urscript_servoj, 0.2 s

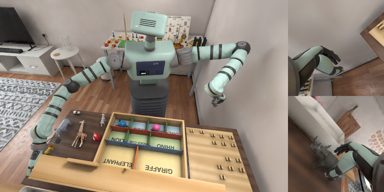R joints 52 72 -49 49 98 -28 4, 634 -612 63, 24 -6 -97, 94 -23 25, 64, tips 13 1 105, 20 78 106, 6 78 105. L joints 111 95 -113 131 -142 132 -82, 333 403 160, -25 -3 -97, 13 -99 0, 15, tips 13 -25 104, 20 -53 105, 5 -53 105. Torso joints 192. Base. Camera 881 -86 818, -70 4 -71, 6 100 -1
servoj([0.8997, 1.2589, -0.8616, 0.8487, 1.7044, -0.4832, 0.0781]) # right
rq_move(51) # right
set_thumb([0.013, 0.001, 0.105]) # right
set_index([0.020, 0.078, 0.106]) # right
set_middle([0.006, 0.078, 0.105]) # right
servoj([1.9383, 1.6630, -1.9652, 2.2812, -2.4700, 2.3004, -1.4347]) # left
rq_move(207) # left
set_thumb([0.013, -0.025, 0.104]) # left
set_index([0.020, -0.053, 0.105]) # left
set_middle([0.005, -0.053, 0.105]) # left
set_torso([0.192])
set_base([0.000, 0.000, 0.0000])

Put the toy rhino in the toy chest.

servoj([0.8912, 1.2418, -0.8566, 0.8329, 1.7046, -0.4692, 0.0591]) # right
rq_move(59) # right
set_thumb([0.013, 0.002, 0.105]) # right
set_index([0.020, 0.079, 0.106]) # right
set_middle([0.006, 0.077, 0.105]) # right
set_thumb([0.013, -0.026, 0.104]) # left
set_index([0.020, -0.054, 0.106]) # left
set_middle([0.005, -0.054, 0.105]) # left
